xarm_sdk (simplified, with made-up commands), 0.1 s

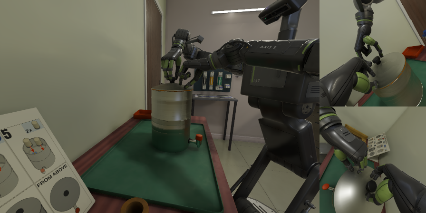R 512 -133 342, 0 -1 -100, 80 60 -1, 46, tips 15 17 124, 24 78 125, 7 77 125, -10 40 66, -21 39 59. L 491 -62 314, 32 -39 -86, -56 66 -50, 4, tips 15 -33 124, 16 -60 125, 6 -44 75, -10 -40 66, -22 -39 60. Base. Camera 766 503 359, -28 -93 -23, -96 28 1
right.set_servo_cartesian([512.5, -132.8, 341.7, -179.6, 0.4, 127.1])
right.set_gripper_position(404)
right.move_thumb(14.6, 16.8, 123.7)
right.move_index(23.9, 77.5, 125.0)
right.move_middle(6.6, 77.3, 125.1)
right.move_ring(-9.6, 40.2, 65.7)
right.move_little(-21.5, 39.5, 59.0)
left.set_servo_cartesian([490.6, -62.4, 314.0, -149.8, -0.2, -140.0])
left.set_gripper_position(39)
left.move_thumb(14.5, -32.5, 124.1)
left.move_index(15.5, -60.1, 125.4)
left.move_middle(6.4, -43.8, 74.6)
left.move_ring(-9.7, -40.1, 65.8)
left.move_little(-21.6, -39.0, 59.9)
base.move(0.0, 0.0, 0.0)

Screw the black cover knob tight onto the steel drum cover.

right.set_servo_cartesian([513.0, -133.0, 341.5, -180.0, 0.1, 149.1])
right.set_gripper_position(407)
right.move_thumb(14.5, 17.2, 123.7)
right.move_index(23.9, 77.4, 125.0)
right.move_middle(6.7, 77.2, 125.1)
right.move_ring(-9.7, 40.2, 65.4)
right.move_little(-21.2, 39.5, 58.5)
left.set_servo_cartesian([491.4, -62.5, 313.0, -149.8, -0.2, -140.0])
left.set_gripper_position(55)
left.move_thumb(14.1, -31.1, 124.4)
left.move_index(15.2, -60.5, 125.5)
left.move_middle(6.4, -43.6, 74.2)
left.move_ring(-9.8, -40.1, 65.9)
left.move_little(-21.5, -39.0, 60.0)
base.move(0.1, -0.1, 0.0)
